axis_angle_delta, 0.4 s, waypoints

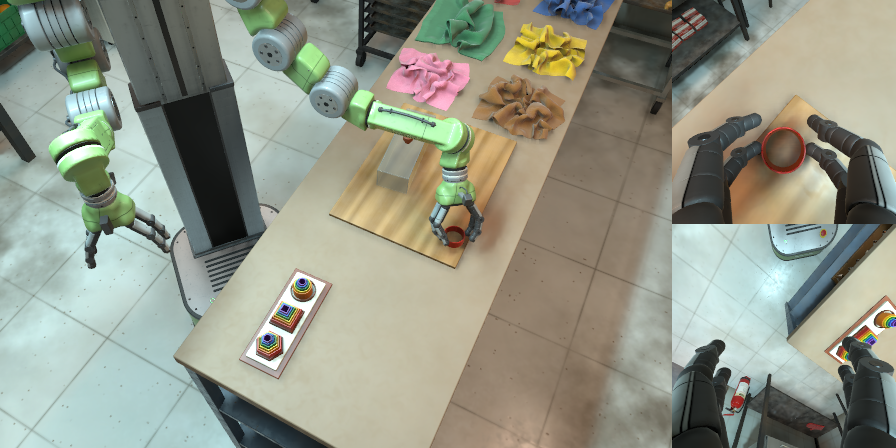R 469 -209 274, 11 0 -99, 15 99 1, 126, tips 18 -74 147, 18 74 147, -18 74 147, -18 -74 147. L 569 521 46, 53 -11 -84, -20 -98 0, 50, tips 18 33 147, 18 -33 147, -18 -34 147, -18 34 147. Base. Camera 1213 -29 1237, -54 19 -82, 37 93 -2

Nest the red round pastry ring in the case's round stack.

right position: 0.0 -0.1 0.0; index: 0.0 0.0 0.0; middle: 0.0 0.0 0.0
left position: 0.0 0.0 -0.2; rotation: 0.73 -0.09 -0.67 0.6; gripper: 3.0; thumb: 0.0 -0.9 -0.2; index: 0.0 1.3 -0.3; middle: 0.0 1.4 -0.3; ring: 0.0 -1.3 -0.3
base: 0.0 0.0 0.0
